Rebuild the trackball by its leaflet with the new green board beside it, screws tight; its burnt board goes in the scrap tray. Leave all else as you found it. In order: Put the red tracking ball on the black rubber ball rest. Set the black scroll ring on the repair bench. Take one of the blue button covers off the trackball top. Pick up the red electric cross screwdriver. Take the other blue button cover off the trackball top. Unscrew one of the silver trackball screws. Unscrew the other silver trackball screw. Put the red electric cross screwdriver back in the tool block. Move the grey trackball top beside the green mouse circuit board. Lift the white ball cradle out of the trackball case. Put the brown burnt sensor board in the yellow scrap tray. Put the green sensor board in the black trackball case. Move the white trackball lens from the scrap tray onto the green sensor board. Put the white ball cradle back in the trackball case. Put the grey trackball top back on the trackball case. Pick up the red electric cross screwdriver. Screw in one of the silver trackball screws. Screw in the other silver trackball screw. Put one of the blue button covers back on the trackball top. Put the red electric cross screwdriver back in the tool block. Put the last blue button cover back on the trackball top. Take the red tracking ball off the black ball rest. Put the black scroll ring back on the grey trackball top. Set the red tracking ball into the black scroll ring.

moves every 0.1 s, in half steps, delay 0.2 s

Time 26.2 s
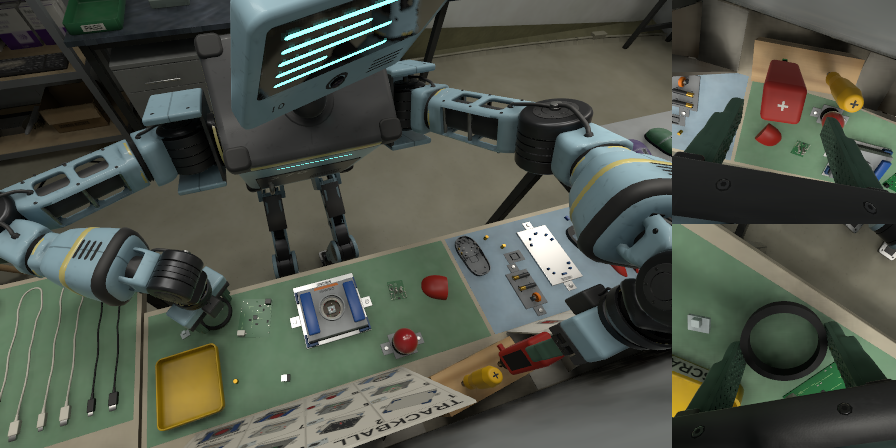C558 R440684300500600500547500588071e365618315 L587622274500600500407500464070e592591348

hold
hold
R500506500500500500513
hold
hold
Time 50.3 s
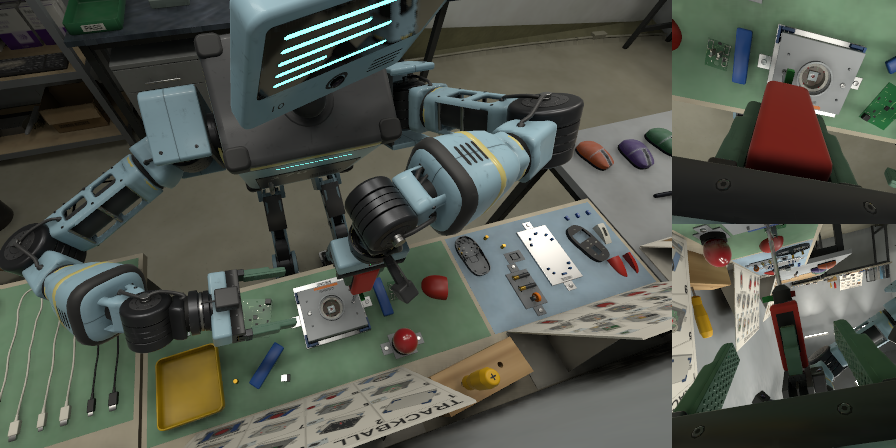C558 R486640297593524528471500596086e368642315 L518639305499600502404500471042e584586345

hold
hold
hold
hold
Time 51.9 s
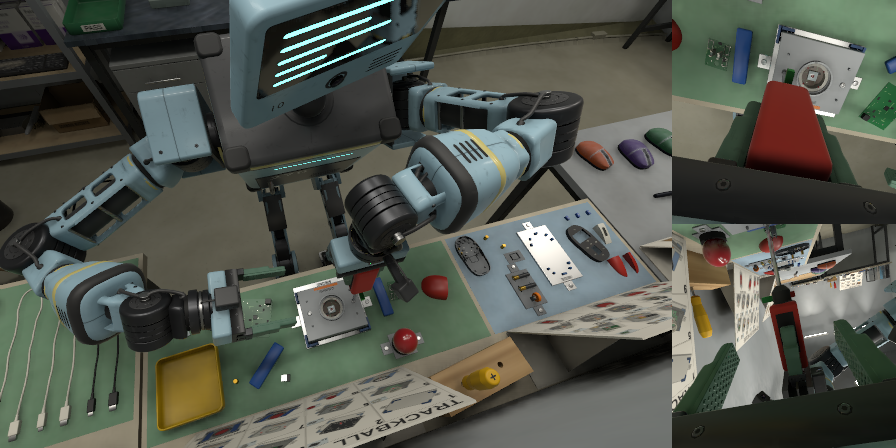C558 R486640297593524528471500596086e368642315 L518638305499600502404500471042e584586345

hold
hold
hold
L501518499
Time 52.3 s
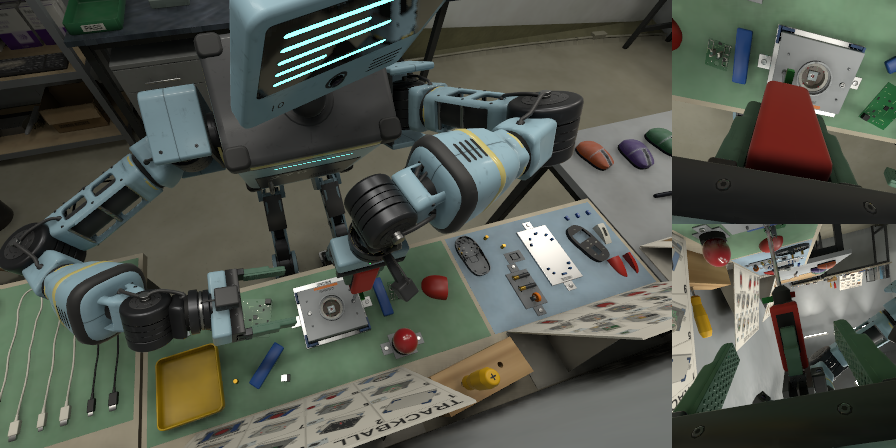C558 R486640297593524528471500596086e368642315 L518638305499600501404500471042e584586346

hold
hold
hold
L500516500
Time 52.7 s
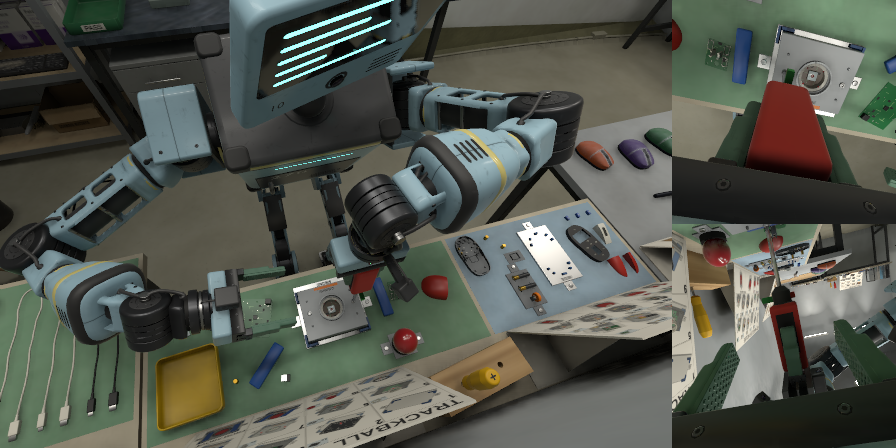C558 R486640297593524528471500596086e368642315 L518638305499600501404500471042e584586345

L500502500
L500484500
L493466498
L479456495
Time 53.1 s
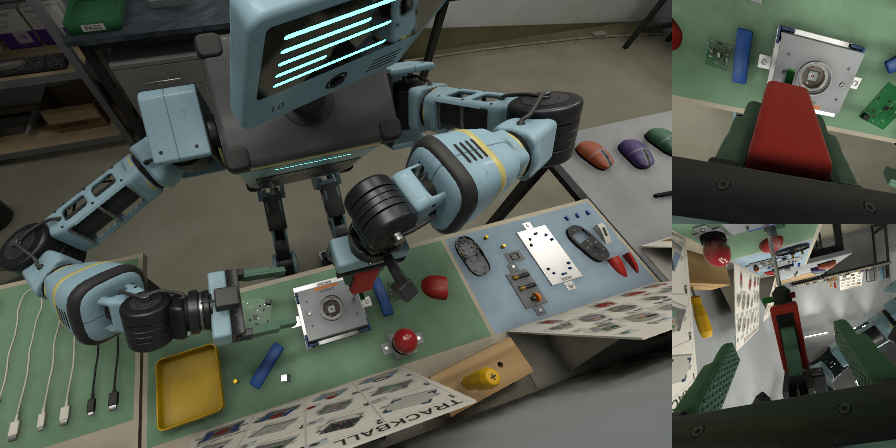C558 R486641297593524528471500596086e368642315 L518637305500600502404500471042e584585346

L452468487
L430484478e429486476
L419494475e420492473
L420496476e422500475
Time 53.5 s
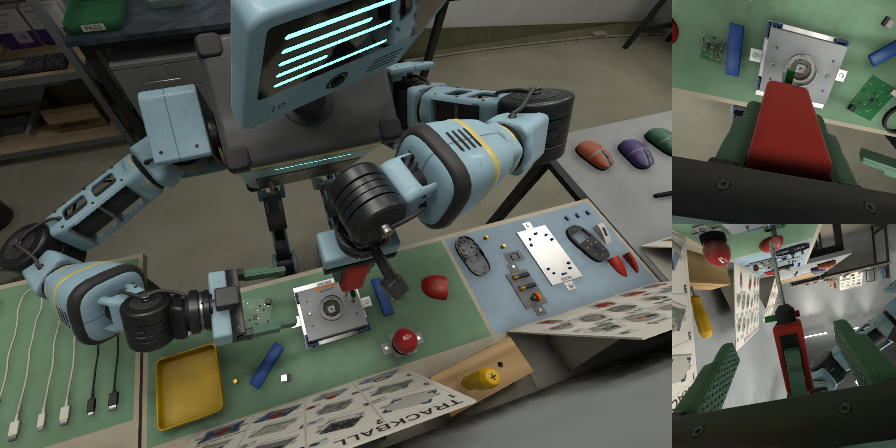C558 R486640297593525528471500596086e368642315 L509631302500600502404501471042e574582343

L437498482e438504481
L455500487e457502489
L478498494
hold
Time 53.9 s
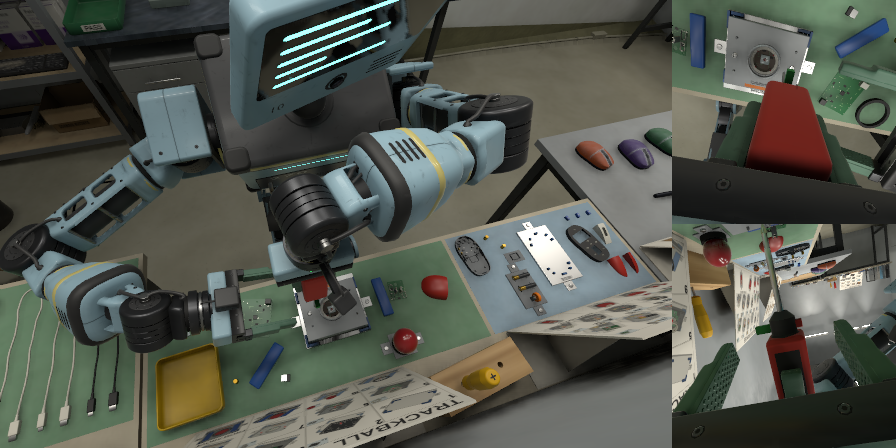C558 R486640297593524528471500596086e368642315 L495631298500600502404501471042e561583338

hold
hold
hold
L500518500
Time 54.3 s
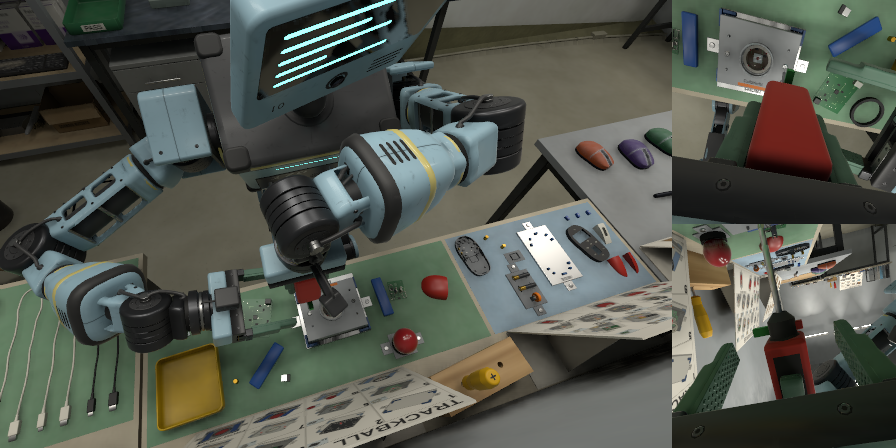C558 R486640297593524528471500596086e368642315 L495631298500600502404500471042e560583338

L500534497
L501534499
L500522500
L500514500
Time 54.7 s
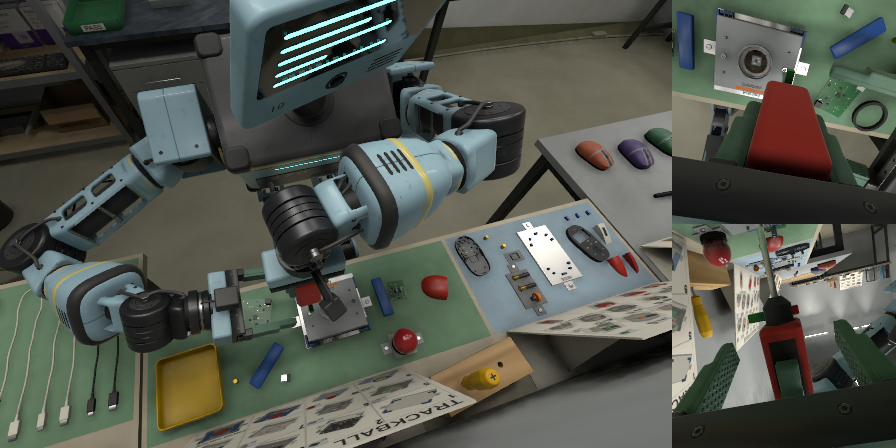C558 R486641297593524528471500596086e368642315 L495636297500600502404500471042e561585337

L500514500
L500516500
L500518500
L500518500
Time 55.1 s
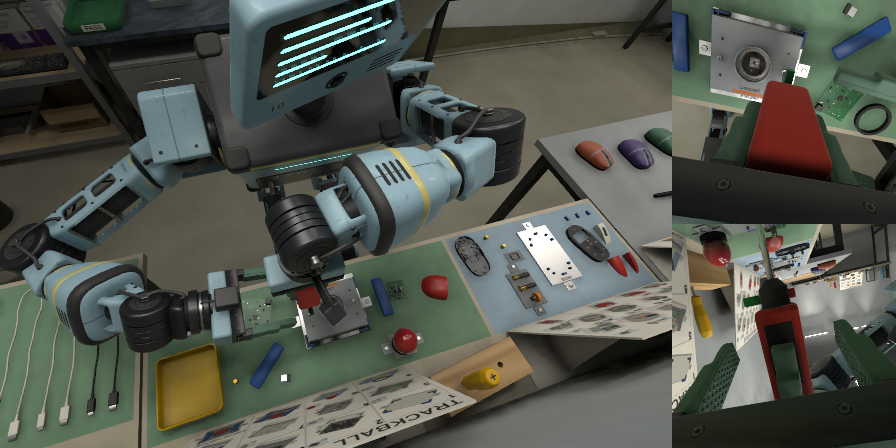C558 R486640297593524528471500596086e368642315 L494639298499600502404500471042e561587336

L501518499
hold
hold
hold
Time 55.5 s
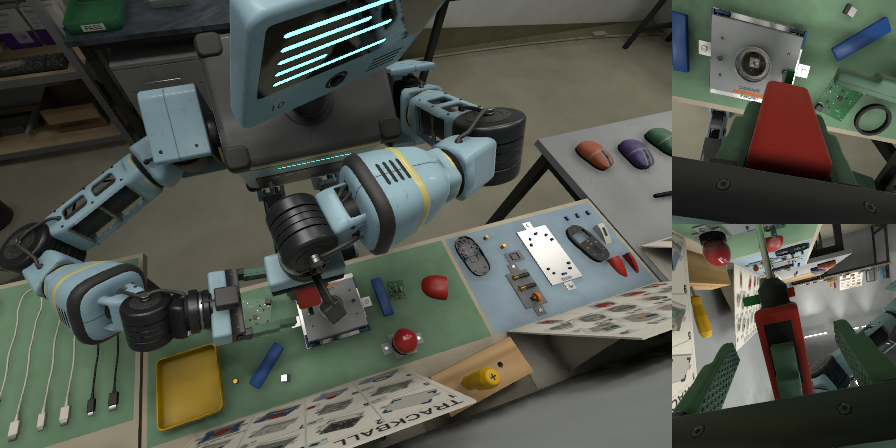C558 R486640297593525528471500596086e368642315 L494639298499600502404500471042e561587336

hold
hold
hold
hold
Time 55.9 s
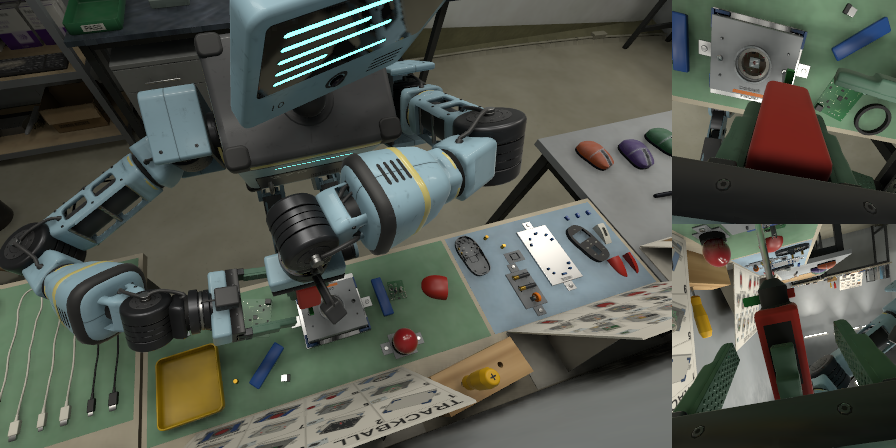C558 R486640297593525528471500596086e368642315 L495639298499600502404500471042e561587336

L500518500
hold
hold
L500518497
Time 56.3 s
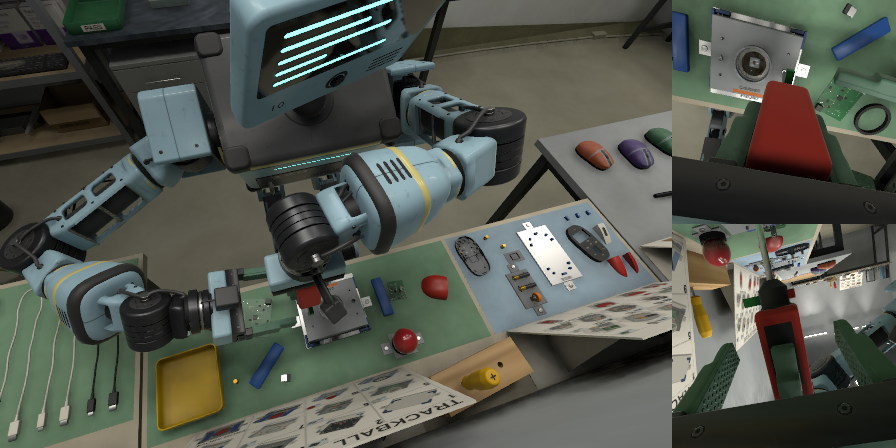C558 R486640297593525528471500596086e368642315 L494639298499600501404500471042e561586336

hold
hold
hold
hold
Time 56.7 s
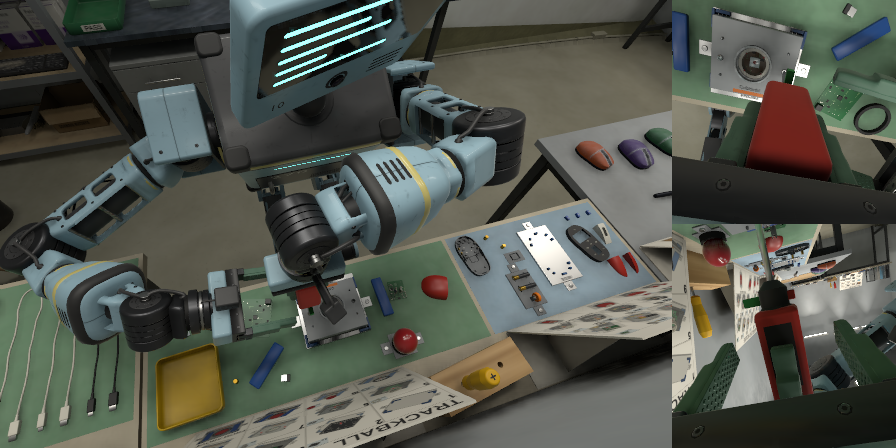C558 R486640297593525528471500596086e368642315 L494638298499600502404500471042e561587336

hold
L501518499
hold
hold
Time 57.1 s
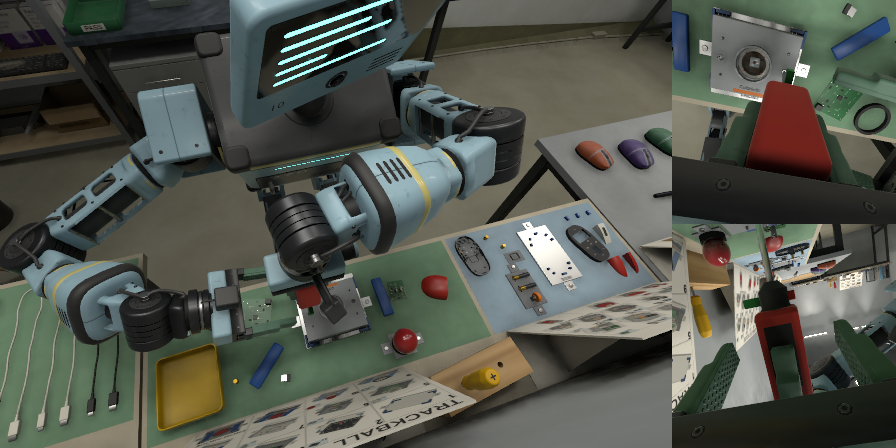C558 R486640297593525528471500596086e368642315 L494638298499600502404500471042e561586336

hold
hold
hold
L500516500
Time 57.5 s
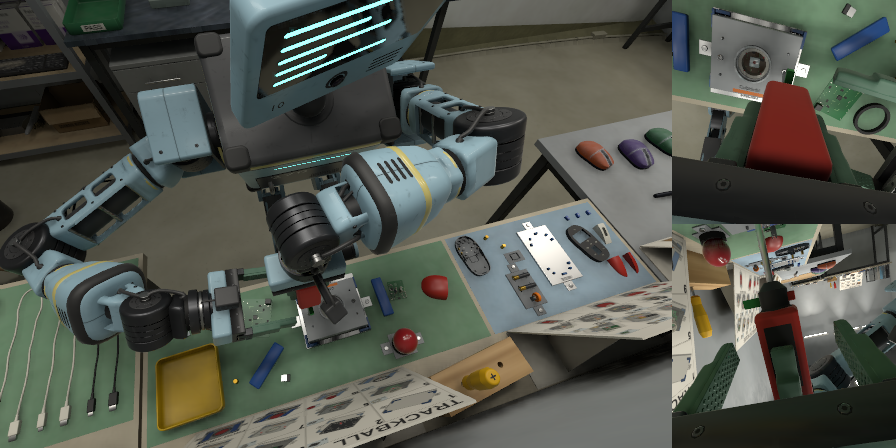C558 R486640297593525528471500596086e368642315 L495638298499600501404499471042e561586336

L500504500e494494503
L500486500
L501466499
L500450500
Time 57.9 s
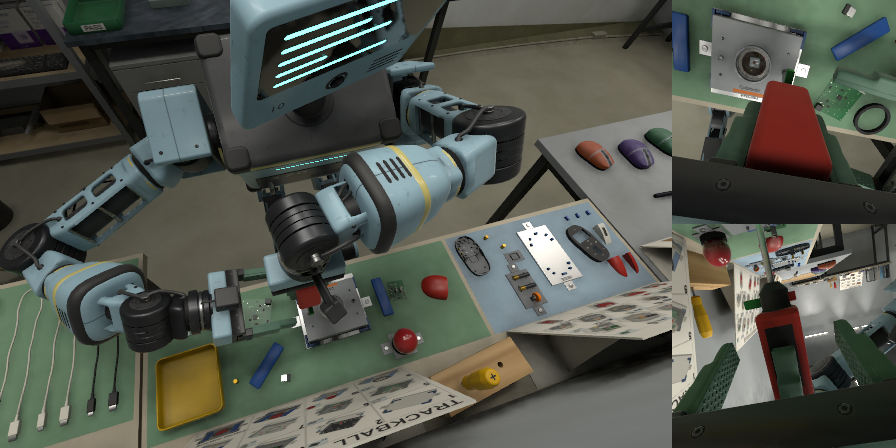C558 R486641297593524528471500596086e368643315 L495638297500600502404500471042e561585337

L499466501
hold
L500498500
hold
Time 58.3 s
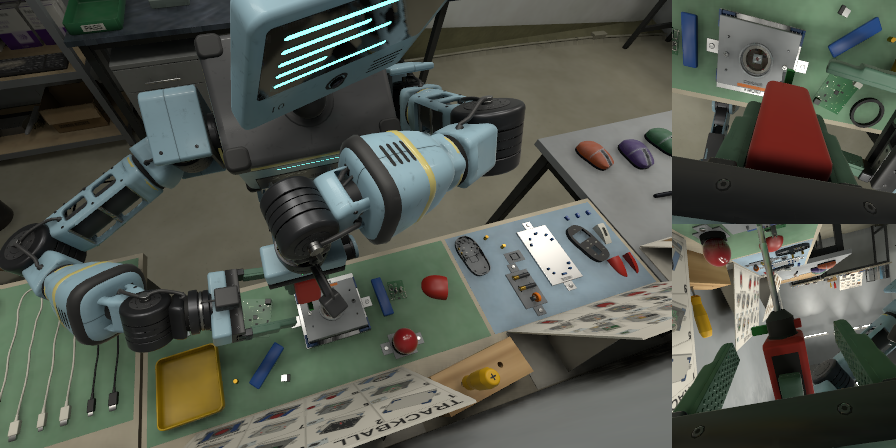C558 R486640297593524528471500596086e368643315 L494631298500600502404500471042e560583338

hold
R507500504 L500498500
R514502509
R524506511
R532508511
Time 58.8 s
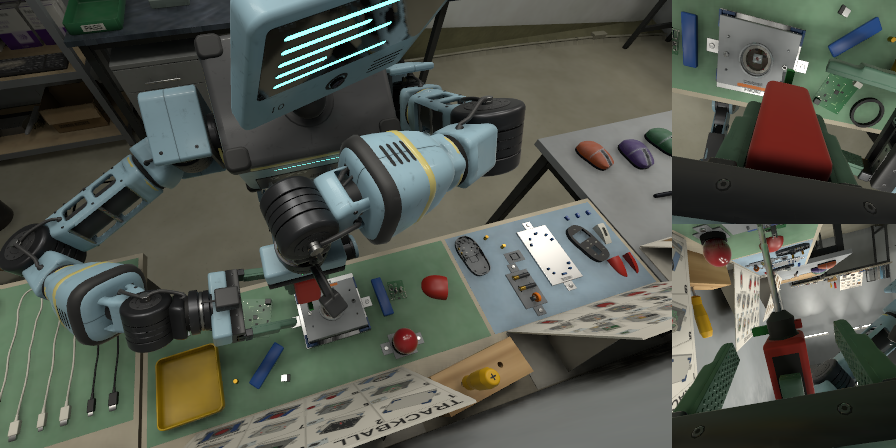C558 R487640297593524528471500596086e368643314 L494631298500600502404500471042e560583338

R534508510
R527508508500502500500
R515504505 L500498500
R506502503
